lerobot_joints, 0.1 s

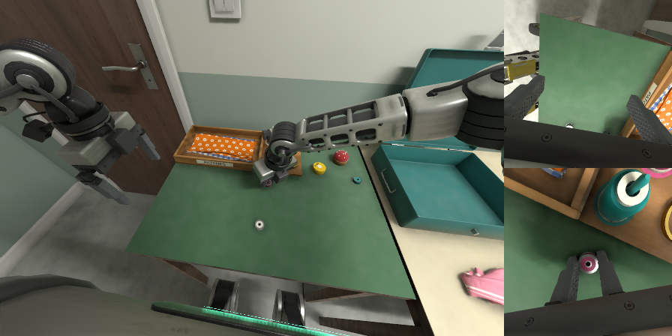R joints 94 11 -119 94 -97 53 48, 439 9 796, 16 12 -98, 62 -79 0, 25. L joints 81 84 -73 134 -81 92 -39, 301 287 950, 0 -10 -99, 100 1 0, 110. Torso joints 371. Base. Head 9 50. Camera 116 12 1239, 64 10 -76, 15 -99 0
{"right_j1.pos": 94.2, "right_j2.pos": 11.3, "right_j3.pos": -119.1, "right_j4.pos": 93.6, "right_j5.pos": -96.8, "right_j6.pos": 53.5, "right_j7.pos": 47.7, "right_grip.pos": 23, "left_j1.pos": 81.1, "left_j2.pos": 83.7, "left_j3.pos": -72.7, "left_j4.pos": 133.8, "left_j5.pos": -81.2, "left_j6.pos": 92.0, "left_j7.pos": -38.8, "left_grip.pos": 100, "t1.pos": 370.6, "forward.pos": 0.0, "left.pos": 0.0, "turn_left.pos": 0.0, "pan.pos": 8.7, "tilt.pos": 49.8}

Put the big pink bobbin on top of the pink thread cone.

{"right_j1.pos": 94.7, "right_j2.pos": 11.5, "right_j3.pos": -118.8, "right_j4.pos": 94.0, "right_j5.pos": -96.4, "right_j6.pos": 53.8, "right_j7.pos": 47.6, "right_grip.pos": 18, "left_j1.pos": 81.1, "left_j2.pos": 83.7, "left_j3.pos": -72.7, "left_j4.pos": 133.8, "left_j5.pos": -81.2, "left_j6.pos": 92.0, "left_j7.pos": -38.8, "left_grip.pos": 100, "t1.pos": 370.7, "forward.pos": -0.2, "left.pos": 0.0, "turn_left.pos": 0.0, "pan.pos": 8.7, "tilt.pos": 49.8}
